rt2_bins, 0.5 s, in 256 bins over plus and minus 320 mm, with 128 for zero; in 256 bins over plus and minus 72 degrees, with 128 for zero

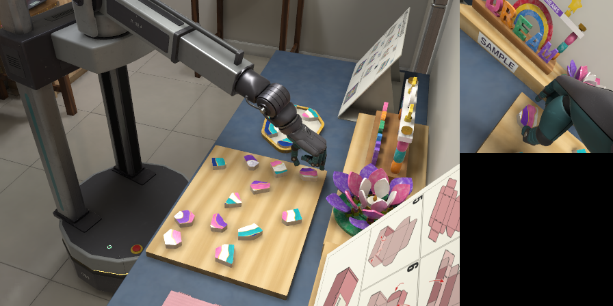R 796 -5 860, 1 1 -100, 96 28 1, 32, tips 15 12 122, 15 83 123, 6 36 87, -9 31 79, -18 32 70. Base. Camera 1160 -957 1682, -44 65 -62, 83 56 0

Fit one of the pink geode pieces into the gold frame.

0 128 128 124 128 128 128 166 128 128 128 128 128 128 128 128 128 128 128 128 128 128 128 128 128 128
